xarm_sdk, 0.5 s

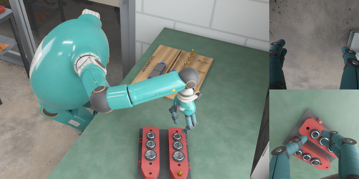R 435 -558 966, 0 -1 -100, 56 -83 1, 32, tips 0 -25 146, 12 24 147, -12 24 146. L 85 354 217, 0 1 -100, 0 -100 -1, 126, tips 0 75 145, 12 -74 147, -12 -74 147. Base. Camera 191 -1252 1812, 7 73 -68, 100 -10 0
right.set_servo_cartesian([435.3, -557.5, 965.8, 179.5, 0.1, 34.1])
right.set_gripper_position(215)
right.move_thumb(0.0, -25.1, 145.6)
right.move_index(11.5, 23.8, 146.6)
right.move_middle(-11.5, 24.1, 146.3)
left.set_servo_cartesian([85.1, 353.5, 217.1, -179.7, 0.2, 0.0])
left.set_gripper_position(850)
left.move_thumb(0.0, 75.1, 145.4)
left.move_index(11.5, -74.1, 146.5)
left.move_middle(-11.5, -74.1, 146.5)
base.move(0.0, 0.0, 0.0)

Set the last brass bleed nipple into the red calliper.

right.set_servo_cartesian([462.3, -401.4, 967.1, 179.7, -0.4, 72.2])
right.set_gripper_position(216)
right.move_thumb(0.0, -25.2, 145.6)
right.move_index(11.5, 24.2, 146.7)
right.move_middle(-11.5, 24.2, 146.2)
left.set_servo_cartesian([85.1, 353.5, 217.1, -179.7, 0.1, 0.0])
base.move(0.0, -0.1, 0.0)
